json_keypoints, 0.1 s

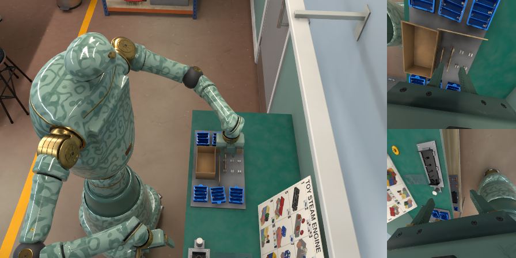R 405 -341 968, 27 21 -94, -88 -34 -33, 85. L 535 141 910, -1 -1 -100, 96 28 -1, 36. Base. Camera 641 -751 2234, -17 59 -79, 96 29 1
{"right": {"points": [372.0, -366.4, 1080.2, 451.0, -323.0, 985.1, 358.5, -358.3, 950.1]}, "left": {"points": [536.0, 141.8, 1029.5, 562.1, 148.8, 909.3, 508.6, 133.2, 909.8]}, "base": [0.0, 0.0, 0.000]}

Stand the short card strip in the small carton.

{"right": {"points": [371.7, -366.6, 1073.7, 450.6, -323.1, 978.7, 358.2, -358.6, 943.7]}, "left": {"points": [535.6, 141.1, 1023.6, 561.6, 147.9, 903.4, 508.1, 132.5, 903.8]}, "base": [0.2, -0.1, 0.000]}
